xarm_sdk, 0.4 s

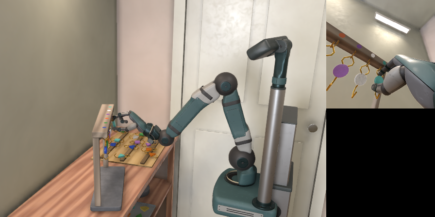R 608 143 255, 90 37 -25, 32 -16 93, 14, tips 15 25 125, 15 66 125, 7 44 69. Base. Camera -97 1491 798, 32 -90 -30, -94 -34 3
arm.set_servo_cartesian([608.0, 143.4, 254.8, 104.8, -15.2, 108.3])
arm.set_gripper_position(126)
arm.move_thumb(15.3, 25.4, 124.6)
arm.move_index(15.4, 65.5, 125.2)
arm.move_middle(6.6, 43.6, 68.7)
base.move(0.0, 0.0, 0.0)

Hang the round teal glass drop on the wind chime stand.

arm.set_servo_cartesian([617.0, 147.5, 244.7, 95.7, -15.7, 111.6])
arm.set_gripper_position(0)
arm.move_thumb(15.1, 29.6, 124.0)
arm.move_index(15.9, 61.1, 124.2)
arm.move_middle(6.5, 43.6, 69.4)
